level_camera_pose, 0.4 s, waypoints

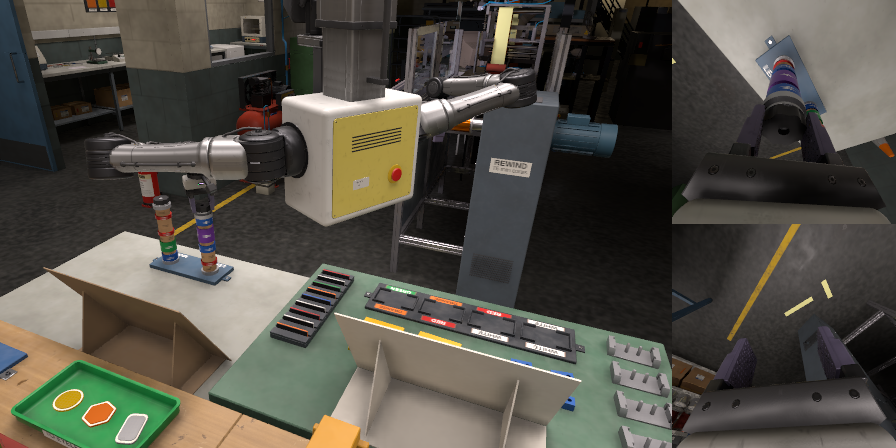R 361 451 1679, -8 100 -4, -41 0 91, 76. L -419 603 1349, 0 100 0, -91 0 -41, 46. Base. Camera 865, 1 44 90, 100 -2 0
R590613670492600496459500591076 L395651587500600500409500459046 B500500500

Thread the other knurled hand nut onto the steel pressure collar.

L395651588500600500401500516057
